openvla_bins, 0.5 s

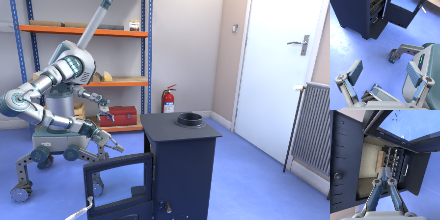R -226 203 1075, 85 53 6, -52 85 -13, 0. L -435 87 1555, 37 76 -53, -77 -7 -64, 96. Base. Camera 946, 3 -96 -28

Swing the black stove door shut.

114 106 84 91 77 160 0 128 128 128 128 128 128 255 128 128 128
